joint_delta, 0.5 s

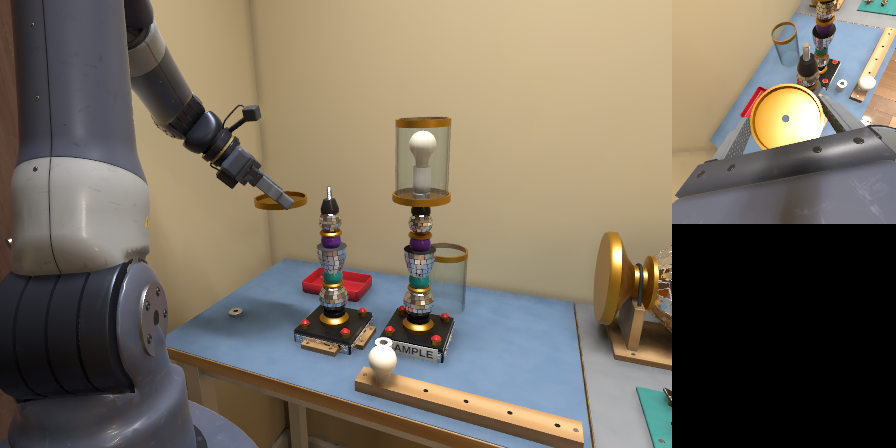R joints -33 23 95 -52 62 -76, 508 108 283, 51 -49 -70, -70 -71 -1, 99. Torso joints 461. Base. Camera -122 -348 458, 84 45 -29, 46 -89 -4

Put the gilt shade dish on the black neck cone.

R524425510531563458494 B500500500
